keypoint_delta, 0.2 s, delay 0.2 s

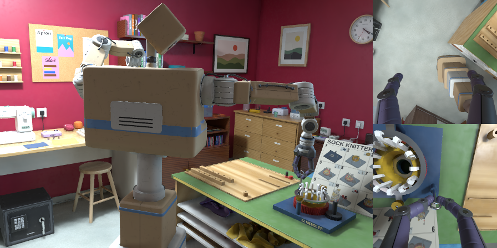R 529 475 1311, -4 100 4, -62 -6 79, 3, tips 0 -10 145, 0 10 146. L -282 217 1664, 0 100 0, 96 0 -27, 126, tips 0 75 146, 0 -74 147. Base. Camera 1380, 0 19 98, 100 -2 0

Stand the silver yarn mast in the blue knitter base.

R500503501496499503502499496t500509496i500486493 L500500500500500500500500500 B500500500
